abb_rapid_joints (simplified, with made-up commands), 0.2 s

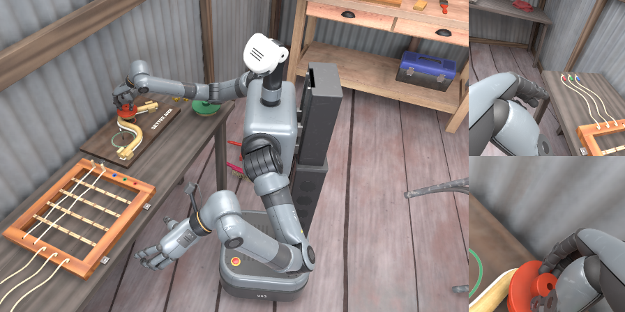R joints 39 34 -18 93 25 -88 35, 685 -261 104, -1 0 -100, 99 -15 -1, 29, tips 17 23 123, 25 67 124, 6 70 124, -14 42 56. L joints -29 39 78 133 -107 89 -109, 334 480 276, 70 -35 -63, -35 -93 13, 96, tips 17 13 122, 29 -106 123, 6 -107 125, -18 -107 121. Torso joints 542. Base. Camera 90 928 1077, 6 -69 -72, -100 -9 1
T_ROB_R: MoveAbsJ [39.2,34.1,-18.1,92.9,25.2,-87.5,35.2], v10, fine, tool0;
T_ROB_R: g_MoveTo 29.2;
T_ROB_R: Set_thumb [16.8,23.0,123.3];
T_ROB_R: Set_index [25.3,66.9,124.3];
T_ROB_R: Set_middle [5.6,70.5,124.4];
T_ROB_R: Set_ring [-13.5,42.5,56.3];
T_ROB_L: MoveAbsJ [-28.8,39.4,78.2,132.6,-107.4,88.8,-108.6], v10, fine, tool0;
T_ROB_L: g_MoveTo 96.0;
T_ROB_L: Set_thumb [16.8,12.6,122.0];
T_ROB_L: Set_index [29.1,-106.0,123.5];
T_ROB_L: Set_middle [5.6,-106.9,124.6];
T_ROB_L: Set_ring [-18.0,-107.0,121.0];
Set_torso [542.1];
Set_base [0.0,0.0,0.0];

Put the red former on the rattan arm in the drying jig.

T_ROB_R: MoveAbsJ [37.5,33.6,-18.9,92.2,24.2,-85.1,35.4], v150, fine, tool0;
T_ROB_R: g_MoveTo 14.1;
T_ROB_R: Set_thumb [19.6,46.9,116.3];
T_ROB_R: Set_index [24.3,56.0,121.3];
T_ROB_R: Set_middle [5.6,57.7,119.7];
T_ROB_R: Set_ring [-13.4,42.5,56.2];
T_ROB_L: MoveAbsJ [-28.8,39.4,78.1,132.5,-107.5,88.7,-108.6], v10, fine, tool0;
